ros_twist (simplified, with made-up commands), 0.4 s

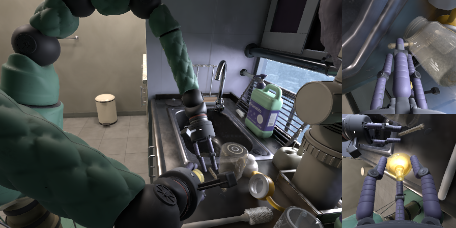R 512 386 89, -37 75 -54, 91 18 -37, 51. L 473 520 26, 67 -26 -69, 64 68 36, 33. Camera 719 134 428, -68 58 -44, 64 77 3

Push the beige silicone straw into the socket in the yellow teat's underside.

right_twist: {linear: {x: -0.001, y: -0.001, z: 0.001}, angular: {x: 0.00, y: 0.00, z: 0.00}}
right_gripper: {position: 0.049}
left_twist: {linear: {x: -0.002, y: 0.000, z: -0.017}, angular: {x: 0.00, y: 0.00, z: 0.00}}
left_gripper: {position: 0.033}
